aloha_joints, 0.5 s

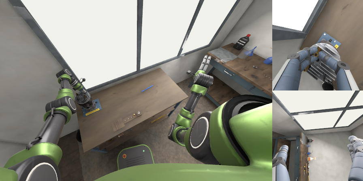R joints 40 10 121 0 -81 0, 547 -613 536, 77 -64 0, 0 0 100, 126, tips 0 -87 139, 12 86 140, -12 85 140. L joints 16 52 33 19 -106 27, 719 362 272, 24 6 -97, -70 -68 -21, 0, tips 0 9 144, 12 -9 146, -12 -5 146. Torso joints 834. Base. Camera 105 -15 1029, 56 -12 -82, -22 -98 0
[0.272, 0.902, 0.581, 0.329, -1.855, 0.477, 0.00, 0.000, 0.009, 0.144, 0.012, -0.009, 0.146, -0.012, -0.005, 0.146, 0.706, 0.168, 2.114, 0.008, -1.405, -0.007, 1.00, 0.000, -0.087, 0.139, 0.012, 0.086, 0.140, -0.012, 0.085, 0.140, 0.834, 0.000, 0.000, 0.000]

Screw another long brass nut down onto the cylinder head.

[0.160, 0.912, 0.568, -0.382, -1.834, -0.579, 0.00, 0.000, -0.004, 0.138, 0.012, 0.003, 0.140, -0.012, 0.005, 0.141, 0.707, 0.168, 2.112, 0.009, -1.404, -0.008, 1.00, 0.000, -0.087, 0.139, 0.012, 0.087, 0.139, -0.012, 0.086, 0.139, 0.834, 0.000, 0.000, 0.000]
